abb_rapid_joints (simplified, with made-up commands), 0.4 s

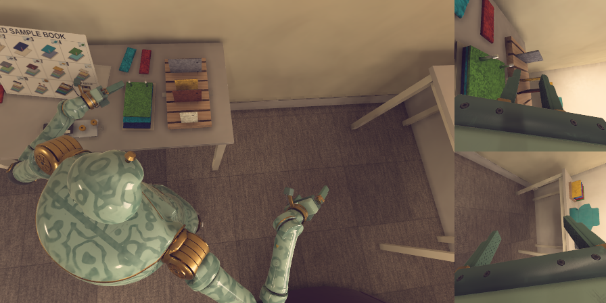R joints -21 70 35 128 -159 71 -54, 478 -488 204, 82 -21 -53, 46 -30 84, 110. L joints -34 31 35 133 -107 29 21, 397 393 134, 96 -24 -15, 3 -47 88, 34. Torso joints 335. Base. Camera 166 -213 1102, 27 8 -96, 59 -80 10
T_ROB_R: MoveAbsJ [-21.2,70.2,35.4,127.8,-159.3,71.2,-54.0], v10, fine, tool0;
T_ROB_R: g_MoveTo 110.0;
T_ROB_L: MoveAbsJ [-34.5,31.4,35.5,133.0,-106.9,29.1,21.5], v10, fine, tool0;
T_ROB_L: g_MoveTo 33.5;
Set_torso [335.2];
Set_base [0.0,0.0,0.0];

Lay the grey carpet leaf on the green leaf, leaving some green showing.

T_ROB_L: MoveAbsJ [-27.7,45.8,32.7,126.2,-98.6,32.0,7.1], v150, fine, tool0;
Set_base [-0.2,0.1,0.0];
